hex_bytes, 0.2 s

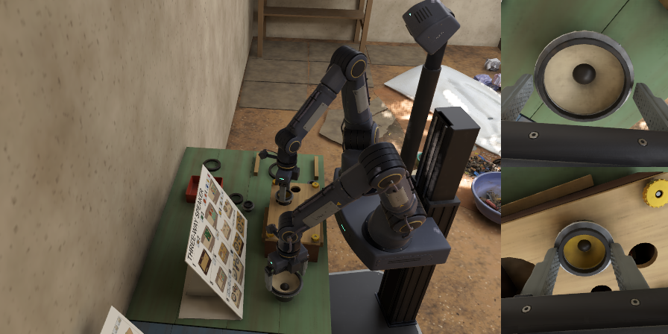R 128 1077 1234, 0 100 0, 31 0 95, 55. L 115 1131 896, 0 100 0, 88 0 48, 109. Base. Camera 1209, 0 61 79, 100 -1 0

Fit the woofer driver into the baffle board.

80280189380080080097480180181B800800800015800800800
